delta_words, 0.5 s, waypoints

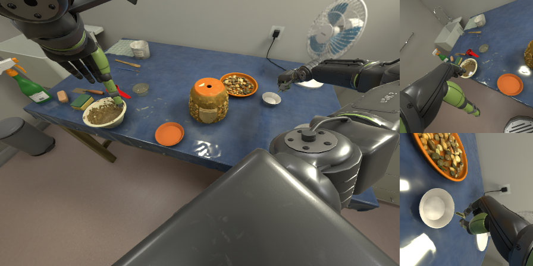R 457 485 624, 41 90 16, -37 1 93, 0, tips 21 41 123, 22 59 126, 5 41 64, -10 37 59, -23 38 54. L -211 207 271, 0 100 0, 61 0 -80, 96, tips 15 12 123, 21 -106 124, 4 -106 125, -13 -107 122, -28 -104 102. Camera 1355, 0 82 57, 100 0 0

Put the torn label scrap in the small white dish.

R right 19 down 9 away 8 tipaway 7 ccw 1 tipright 18t501500500i498494498m500500500r500500500l500500500 L right 0
